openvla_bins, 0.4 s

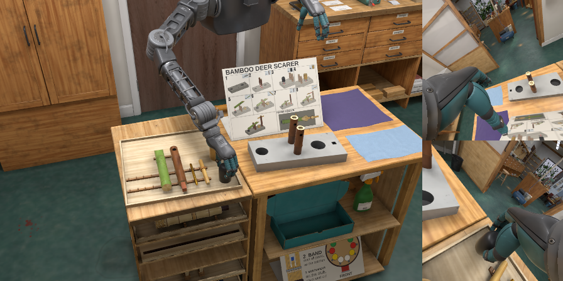R 54 102 1561, 1 81 59, 66 44 -61, 50, tips 15 14 124, 21 79 125, 4 79 125, -13 79 121. L 376 -415 1637, 1 81 59, -54 -49 69, 96, tips 15 12 123, 21 -106 124, 4 -106 125, -13 -107 122. Base. Camera 1786, -2 -81 -58

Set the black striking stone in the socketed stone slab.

128 128 128 128 128 128 114 128 126 128 128 123 128 128 123 128 128 123 128 128 128 128 128 128 128 255 128 128 128 128 128 128 128 128 128 128 128 128 128 128 128
